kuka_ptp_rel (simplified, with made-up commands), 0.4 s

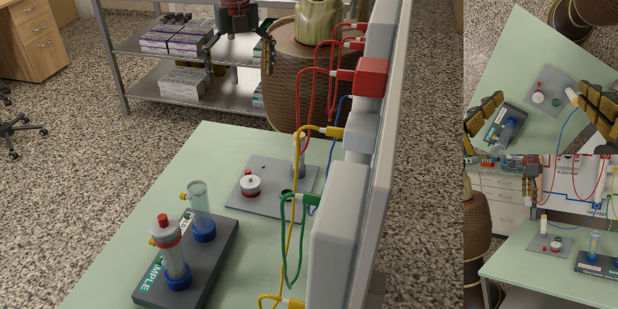R joints 45 2 24 104 -1 51 -45, 372 -347 279, -1 0 -100, 0 100 0, 131. Torso joints 280. Base. Camera 1240 -523 734, -77 12 -62, 21 97 -8

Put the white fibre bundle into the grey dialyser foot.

PTP_REL {A1 -9.88, A2 1.47, A3 2.42, A4 0.77, A5 0.34, A6 -5.30, A7 9.29}
GRIP(77.6)
